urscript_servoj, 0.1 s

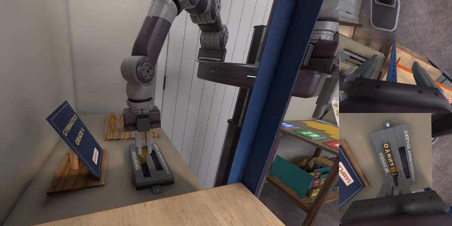R joints -18 63 16 73 6 34 -55, 471 -39 923, -13 2 -99, -92 37 12, 17. L joints 5 4 20 142 0 13 -5, 269 209 1111, 0 0 -100, 0 100 0, 94. Torso joints 878. Base. Camera 671 307 1166, -60 -74 -30, -79 60 11
servoj([-0.3178, 1.1030, 0.2757, 1.2803, 0.1051, 0.5969, -0.9630]) # right
rq_move(209) # right
servoj([0.0908, 0.0720, 0.3574, 2.4722, -0.0076, 0.2349, -0.0834]) # left
rq_move(0) # left
set_torso([0.878])
set_base([0.000, 0.000, 0.0000])

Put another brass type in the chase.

servoj([-0.3379, 1.1387, 0.2635, 1.2378, 0.1222, 0.6125, -1.0274]) # right
rq_move(228) # right
servoj([0.0909, 0.0721, 0.3576, 2.4722, -0.0042, 0.2348, -0.0869]) # left
set_base([0.000, 0.000, -0.0001])
